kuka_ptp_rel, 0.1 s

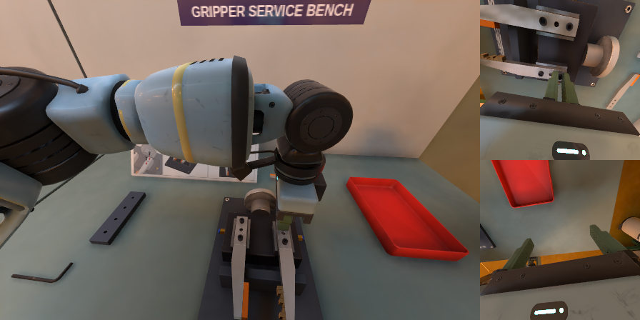R joints 52 117 0 115 122 -98 22, 342 -457 186, 0 0 -100, 0 -100 0, 110. L joints 141 0 -91 90 109 -89 -9, 424 -83 93, 1 0 -100, 99 -15 1, 9. Torso joints 336. Base. Head 0 35. Camera 225 0 373, 82 0 -57, 0 -100 0

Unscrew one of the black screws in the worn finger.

R: PTP_REL {A1 0.05, A2 -0.07, A3 -0.13, A4 0.02, A5 -0.08, A6 0.02, A7 -0.02}
L: PTP_REL {A1 0.93, A2 -0.22, A3 -1.16, A4 -0.31, A5 1.24, A6 1.00, A7 12.14}
L: GRIP(0.0)
